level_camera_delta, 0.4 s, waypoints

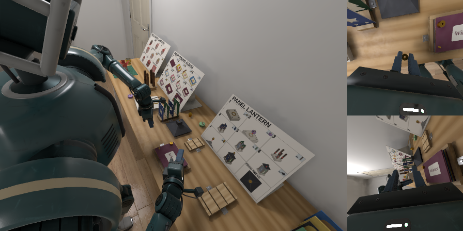R 68 544 378, 24 19 95, 12 97 -22, 36. L -77 611 625, 17 98 4, 8 2 -100, 17. Base. Camera 714, 4 66 75, 100 -7 0

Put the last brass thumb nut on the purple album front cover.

R500500500 L537505420495569489492 B500500500
